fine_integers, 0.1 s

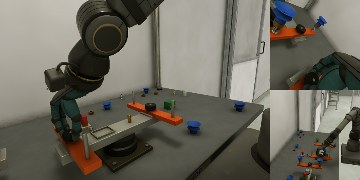R 368 308 94, -2 1 -100, 96 28 -1, 23, tips 13 22 104, 18 57 105, 3 58 106. Base. Camera 58 380 247, 76 -61 -23, -63 -77 -6
36766,30807,9431,-18667,-24992,21,2339,1306,2167,10388,1774,5715,10522,328,5819,10557,0,0,0

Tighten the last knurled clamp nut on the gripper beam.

37064,30693,9426,-25058,-18886,73,849,1425,3463,10069,1710,4744,10289,366,4970,10282,-10,-1,2
